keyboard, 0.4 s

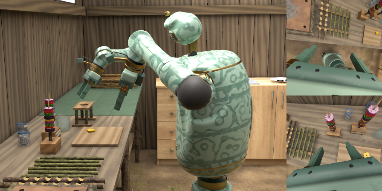R -293 329 1707, -53 83 -18, -32 0 95, 71. L -78 260 1256, -35 90 26, 16 -21 96, 110. Base. Camera 586, 0 19 98, 100 1 0

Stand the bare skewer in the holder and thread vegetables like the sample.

esc
